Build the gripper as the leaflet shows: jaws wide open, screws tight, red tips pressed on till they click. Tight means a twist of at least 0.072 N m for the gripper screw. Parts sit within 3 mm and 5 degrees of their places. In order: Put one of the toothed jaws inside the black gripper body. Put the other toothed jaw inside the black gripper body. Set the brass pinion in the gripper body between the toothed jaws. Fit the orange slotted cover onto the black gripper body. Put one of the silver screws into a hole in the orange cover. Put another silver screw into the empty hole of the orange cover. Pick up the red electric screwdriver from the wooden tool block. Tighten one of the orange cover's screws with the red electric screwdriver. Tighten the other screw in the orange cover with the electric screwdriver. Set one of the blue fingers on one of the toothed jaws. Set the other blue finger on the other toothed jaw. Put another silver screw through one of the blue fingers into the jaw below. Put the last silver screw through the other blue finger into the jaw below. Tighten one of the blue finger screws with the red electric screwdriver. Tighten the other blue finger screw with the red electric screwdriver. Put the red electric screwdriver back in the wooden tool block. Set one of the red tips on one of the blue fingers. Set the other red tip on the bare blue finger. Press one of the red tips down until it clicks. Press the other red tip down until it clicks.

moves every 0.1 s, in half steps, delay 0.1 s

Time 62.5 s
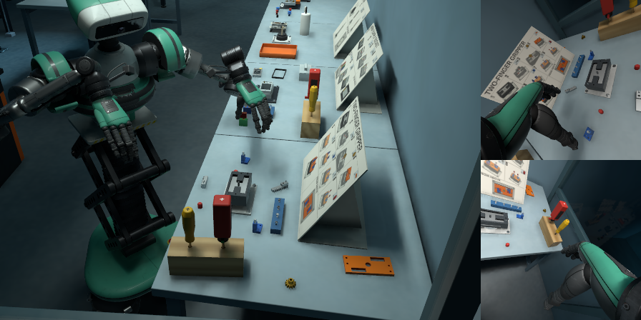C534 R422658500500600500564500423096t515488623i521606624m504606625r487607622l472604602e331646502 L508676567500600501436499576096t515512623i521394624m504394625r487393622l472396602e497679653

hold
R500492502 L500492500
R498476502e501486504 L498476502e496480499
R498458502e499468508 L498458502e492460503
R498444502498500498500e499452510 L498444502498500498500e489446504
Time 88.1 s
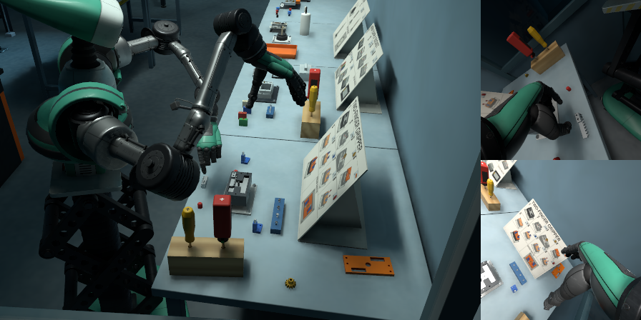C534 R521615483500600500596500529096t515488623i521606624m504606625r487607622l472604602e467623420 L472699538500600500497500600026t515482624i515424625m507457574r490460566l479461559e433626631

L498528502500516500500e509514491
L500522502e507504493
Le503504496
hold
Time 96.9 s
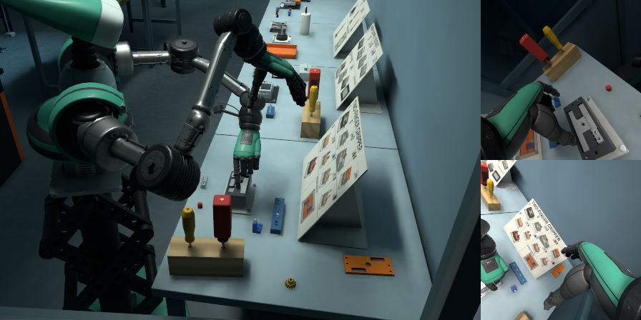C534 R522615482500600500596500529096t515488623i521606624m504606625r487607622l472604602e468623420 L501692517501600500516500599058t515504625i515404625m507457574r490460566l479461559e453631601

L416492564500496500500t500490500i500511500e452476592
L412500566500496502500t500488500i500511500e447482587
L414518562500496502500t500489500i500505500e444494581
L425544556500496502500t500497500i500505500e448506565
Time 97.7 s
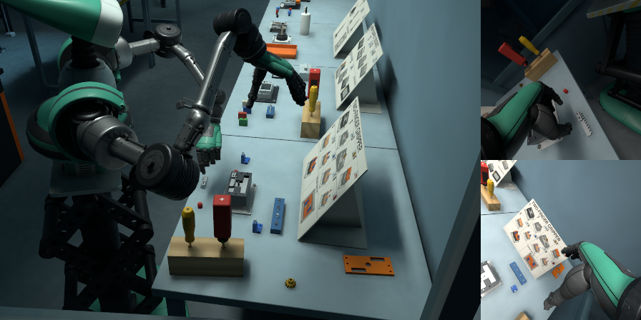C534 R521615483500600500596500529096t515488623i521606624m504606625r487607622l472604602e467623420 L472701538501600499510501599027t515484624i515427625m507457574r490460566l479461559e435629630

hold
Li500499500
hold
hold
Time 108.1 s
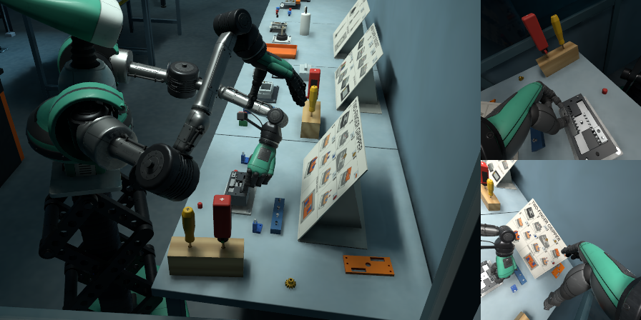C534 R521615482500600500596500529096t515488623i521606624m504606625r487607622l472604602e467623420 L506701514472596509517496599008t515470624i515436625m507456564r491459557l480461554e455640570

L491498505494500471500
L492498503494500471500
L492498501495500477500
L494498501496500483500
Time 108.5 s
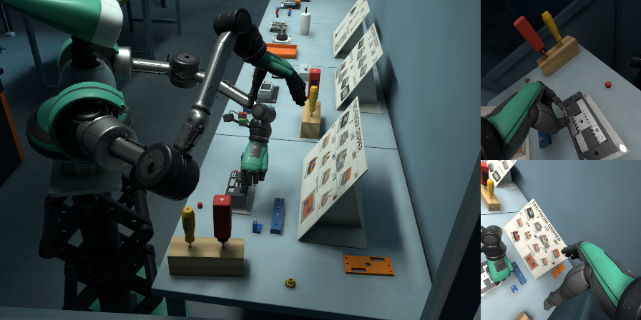C534 R521615483500600500596500529096t515488623i521606624m504606625r487607622l472604602e467623420 L505701515492599506515496599008t515470624i515436625m507456564r491459557l480461554e455639588

hold
hold
hold
L498502498
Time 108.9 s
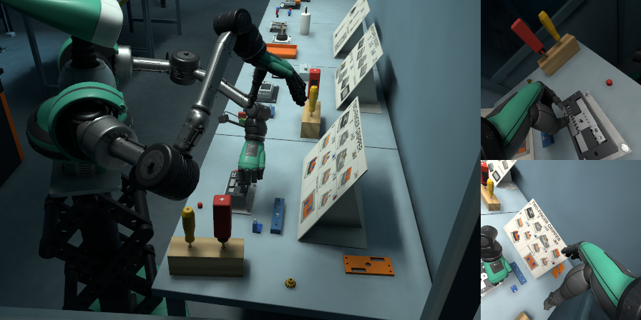C534 R521615483500600500596500529096t515488623i521606624m504606625r487607622l472604602e467623420 L505701515497600505515496599008t515470624i515436625m507456564r491459557l480461554e454639593

L496504497
L497506495
L499502494
L499500494
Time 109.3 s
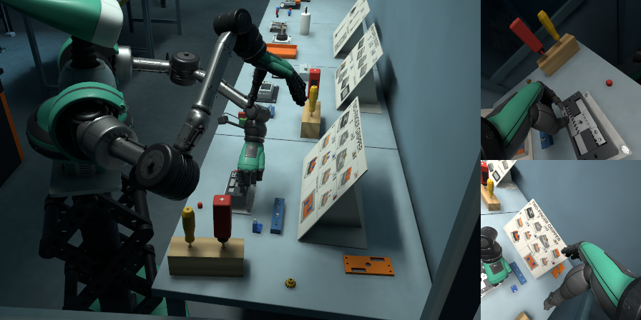C534 R521615483500600500596500529096t515488623i521606624m504606625r487607622l472604602e467623420 L504702514496600505515496599008t515470624i515436625m507456564r491459557l480461554e454639593

L499500494
hold
hold
hold
Lt501489497i502510497l500501500
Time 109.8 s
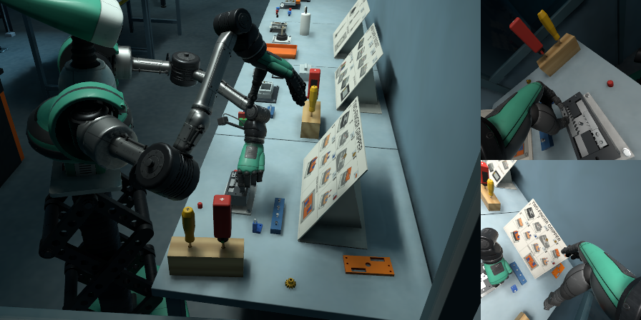C534 R521615483500600500596500529096t515488623i521606624m504606625r487607622l472604602e467623420 L504702514496600505515496599009t515471625i515437625m507456564r491459557l480461554e454640592

Lt500496499i500503499l500501500
Lt500501500i500499500l500499500
Lt500501500i500498500l500499500
Lt500501500i500498500
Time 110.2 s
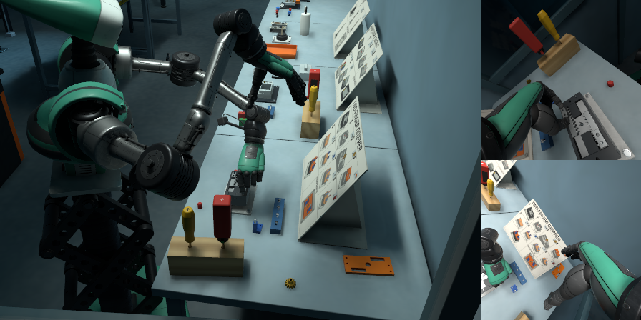C534 R521615483500600500596500529096t515488623i521606624m504606625r487607622l472604602e467623420 L504702514497600505515496599011t515473625i515436625m507456564r491459557l479461554e454640592

Lt500501500i500497500
Lt500505499i500495500m500500502r500500502l501500501
Lm500500505l500500503
Lt500503499m500500506r500501506l500500503
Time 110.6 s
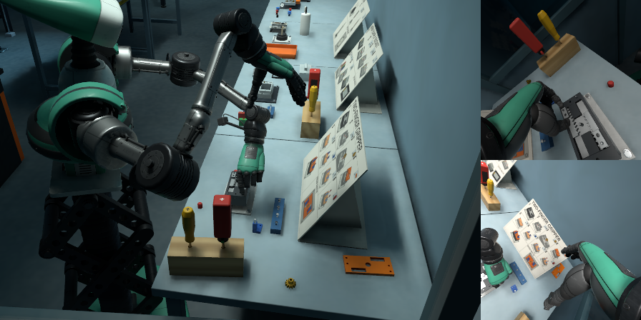C534 R521615483500600500596500529096t515488623i521606624m504606625r487607622l472604602e467623420 L504702513497600505515496599017t515476624i515432625m507457565r491459558l479461554e454640592

Lm499500506r499501504l500500503
Lt501499500m499500505l500500503
Lm500500502r500500502
Lt500499501m500500502r500500502
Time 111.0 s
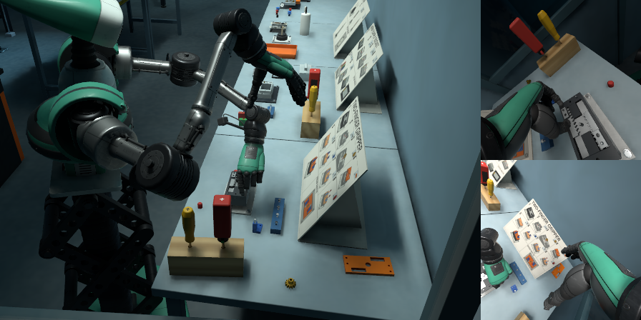C534 R521615483500600500596500529096t515488623i521606624m504606625r487607622l472604602e467623420 L504702513497600505515496599019t515477624i515430625m506457572r490460563l479461558e454640592

Lm500500502r500500502l500500501
Lr500500502
R498502502 L500496500
R484514514 L498484500
R467528530 L499468504500498500500
R451544547 L499460522500492500500
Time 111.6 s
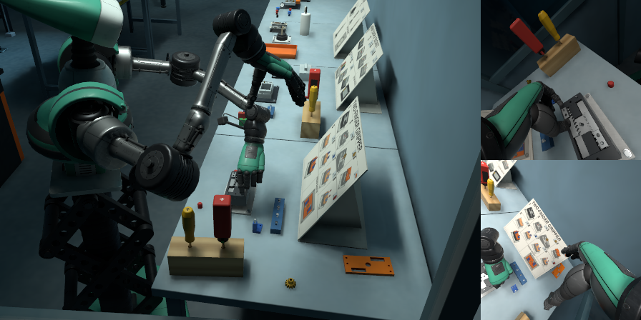C534 R520616484500600500596500529096t515488623i521606624m504606625r487607622l472604602e467623420 L504701513496600505515496599018t515477625i515430625m506457574r490460566l478461559e454639592

R439554558 L500462544500484500500
R434558565 L500474569500474498500
R432558565 L503484589500464498500
R434560565 L502490599498460500500e458482597
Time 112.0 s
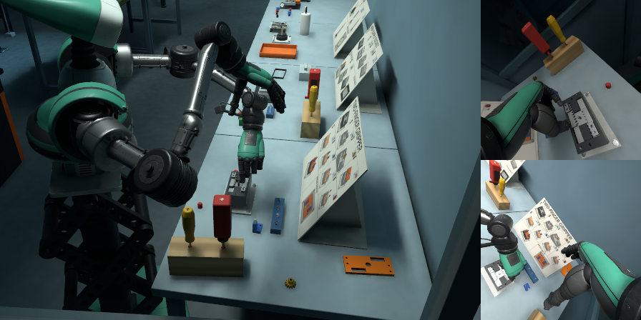C534 R509626494501600500596499529096t515488623i521606624m504606625r487607622l472604602e467625419 L504694521497600504505496600018t515477625i515430625m506457574r490460566l478461559e452635602

R434560563500500502500 L501492601498460500500e452480590
R434558561 L501492601500462500500e447482583
R437552557 L504492600500462500500e447484573
R451542545 L502492599500460500500e444484567
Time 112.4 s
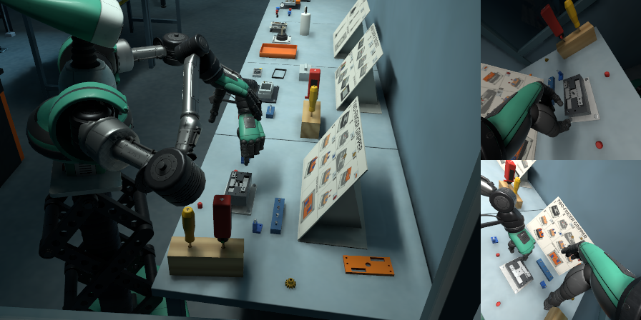C534 R496639507500600500596500528096t515488623i521606624m504606625r487607622l472604602e471628424 L505692542497600503477497597018t515477625i515430625m506457574r490460566l478461559e443632621

R469528530 L502490599500460498500e443484560
R486514514 L502490599500462498500e439484556
L502494599500462500500e442488548
L504492600500460500500e441488544
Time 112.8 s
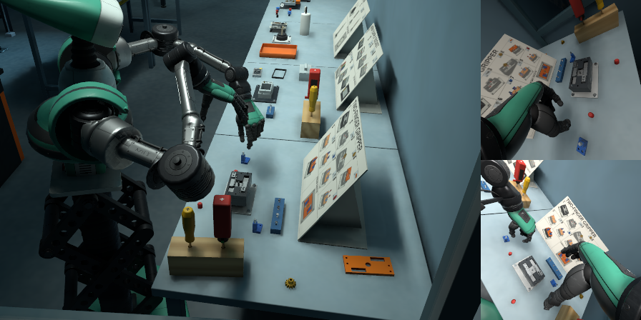C534 R488645515500600500596500529096t515488623i521606624m504606625r487607622l472604602e475629429 L505690562497600501451498587018t515477625i515430625m506457574r490460566l478461559e431629633

L502492599500460498500e444490538
L502490599500462498500e440492536
L502490599500462498500e447492529
R498498500 L502490599500460500500e446492526
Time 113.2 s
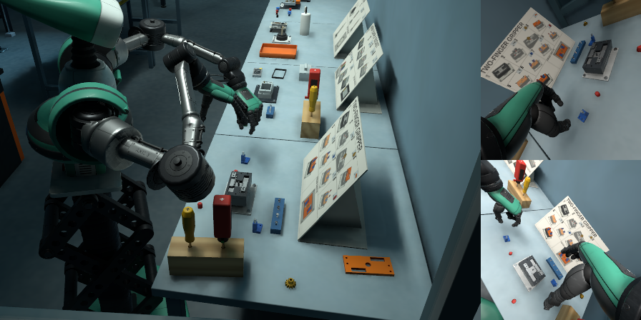C534 R488645514500600500596500529096t515488623i521606624m504606625r487607622l472604602e475630429 L505689582498600500428499570018t515477625i515430625m506457574r490460566l478461559e419627642

R498500500 L502494599500460500500e452496521
L504490598500462498500e455496518
L503492593500464498500e460496514
L499494573500472498500
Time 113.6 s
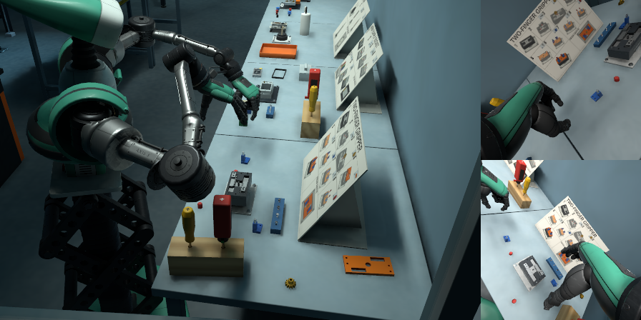C534 R488645515500600500596500529096t515488623i521606624m504606625r487607622l472604602e475630429 L506687603499600499412500547018t515477625i515430625m506457574r490460566l478461559e408626646

L499496548500480500500
L501496522
hold
hold
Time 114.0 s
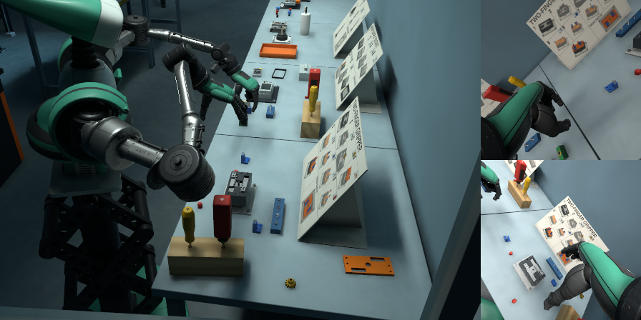C534 R488645515500600500596500529096t515488623i521606624m504606625r487607622l472604602e475630429 L506686614500600499406500533018t515477625i515430625m506457574r490460566l478461559e404625648

L500500500
hold
B500502494
B500507482
B500512468
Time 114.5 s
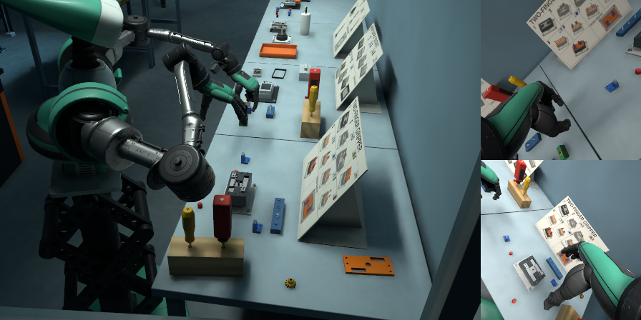C534 R488645514500600500596500528096t515488623i521606624m504606625r487607622l472604602e475630429 L506686614500600499406500534018t515477625i515430625m506457574r490460566l478461559e404625648

B499517456
B499521445
B500525436
B501527428
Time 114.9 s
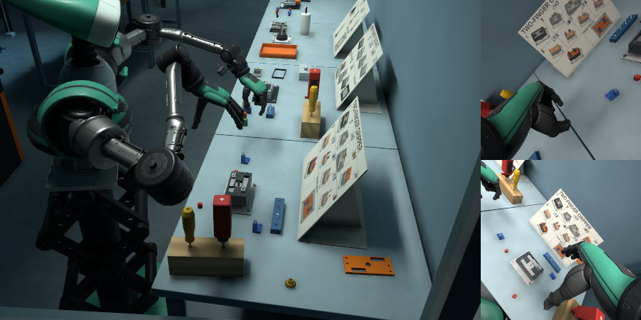C534 R485645509500600500599500517096t515488623i521606624m504606625r487607622l472604602e461630426 L514686606500600499411500545018t515477625i515430625m506457574r490460566l478461559e417625652

B500529422
B500530419
B500531419
B501530421
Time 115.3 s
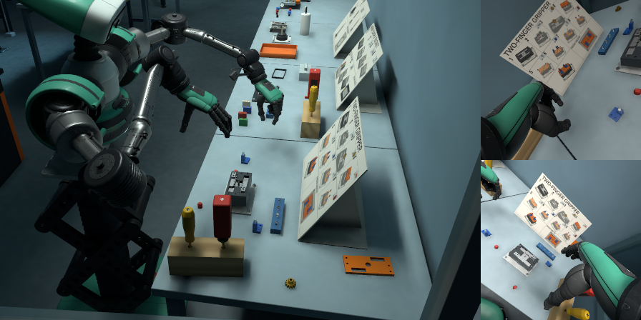C534 R477645501500600500600500495096t515488623i521606624m504606625r487607622l472604602e436630425 L526686589499600499422500563018t515477625i515430625m506457574r490460566l478461559e441625655

B500528426
B500525433
B500522441
B500518451
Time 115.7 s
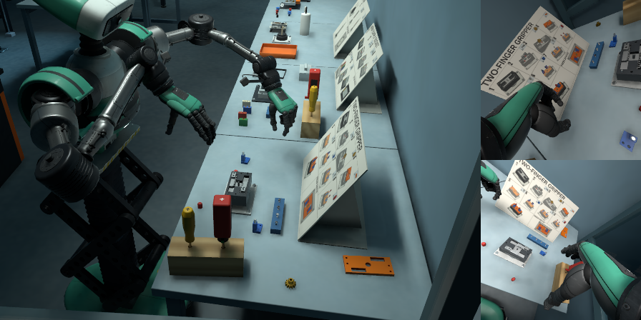C534 R468645495500600500597500475096t515488623i521606624m504606625r487607622l472604602e412630429 L534686571499600500437500578018t515477625i515430625m506457574r490460566l478461559e465625652

B499514464
B499509478
B500504489
B502499491
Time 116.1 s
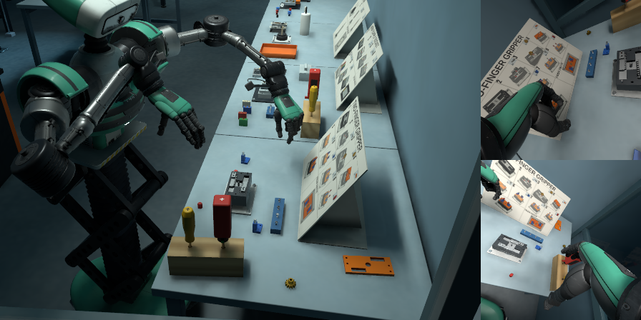C534 R463645493500600500593500464096t515488623i521606624m504606625r487607622l472604602e400630433 L537686560499600500446500584018t515477625i515430625m506457574r490460566l478461559e477625649

B504497483
B507495470
B509493458
B511491447
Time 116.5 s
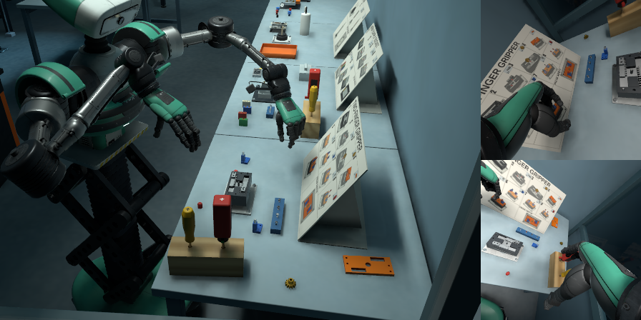C534 R460645488500600500591500459096t515488623i521606624m504606625r487607622l472604602e395630431 L538686552499600499450500587018t515477625i515430625m506457574r490460566l478461559e483625644

B513489437
B515488429
B516487423
B516487419
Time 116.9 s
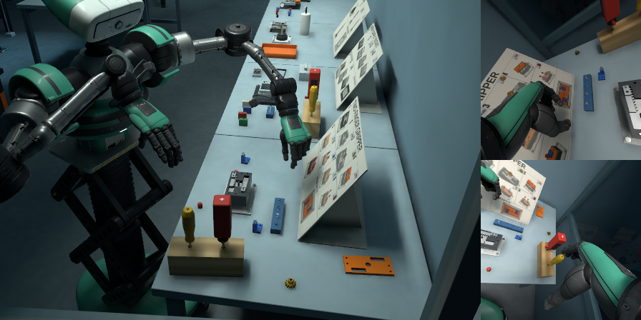C534 R450645471500600500583500444096t515488623i521606624m504606625r487607622l472604602e376630427 L538686521499600500466500594018t515477625i515430625m506457574r490460566l478461559e499625621

B517486418
B517486419
B516486421
B515487425
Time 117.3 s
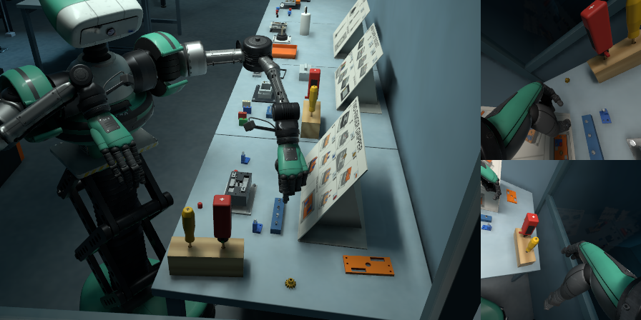C534 R433645452500600500568500427096t515488623i521606624m504606625r487607622l472604602e351630426 L530686480499600500488500599018t515477625i515430625m506457574r490460566l478461559e515625586

B514489432
B513491441
B510492451
B508494462
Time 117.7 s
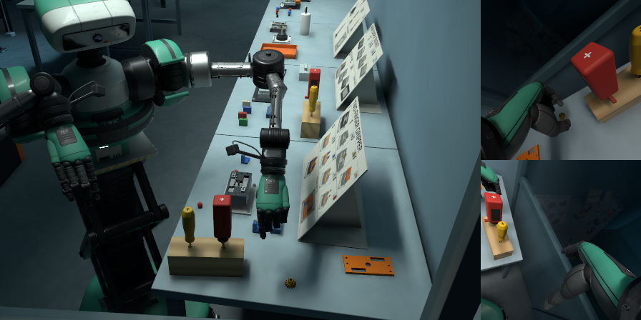C534 R415645439500600500553500415096t515488623i521606624m504606625r487607622l472604602e329630429 L515686448499600500508500600018t515477625i515430625m506457574r490460566l478461559e522625555

B505496475
B503498488
hold
hold
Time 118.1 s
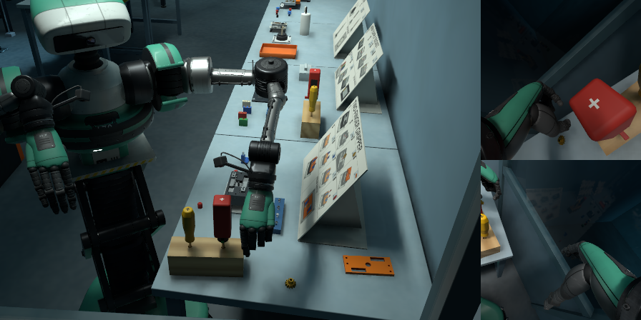C534 R407645435500600500546500411096t515488623i521606624m504606625r487607622l472604602e321630432 L508686436499600500516500599018t515477625i515430625m506457574r490460566l478461559e523625542

hold
hold
hold
L520512501t500505500i500495501
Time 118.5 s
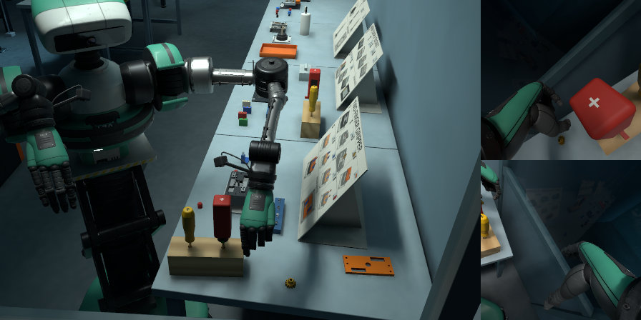C534 R407645435500600500546500411096t515488623i521606624m504606625r487607622l472604602e321630432 L508686436499600500516500599018t515477625i515430625m506457574r490460566l478461559e523625542

L544524502
L570540502
L585548502
L590552503
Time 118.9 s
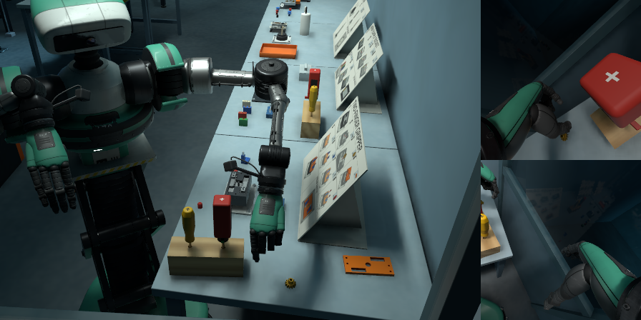C534 R407645435500600500546500411096t515488623i521606624m504606625r487607622l472604602e321630432 L516691436499600500516500599025t515481625i515425626m506457574r490460566l478461559e523628542

L587552503498498498500
L560550503
L530544500
L510526499
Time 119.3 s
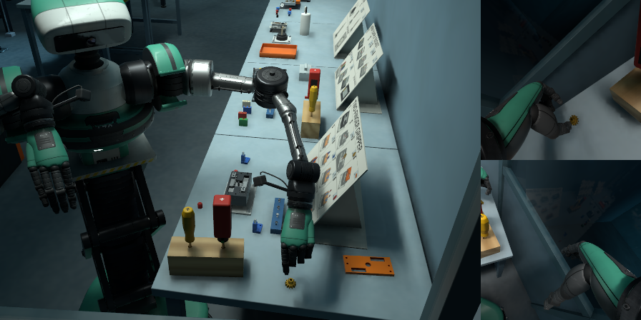C534 R407645435500600500546500411096t515488623i521606624m504606625r487607622l472604602e321630432 L533701437500600500515500599026t515481625i515425626m506457574r490460566l478461559e522633540

hold
L500498500500500500500
hold
hold
hold
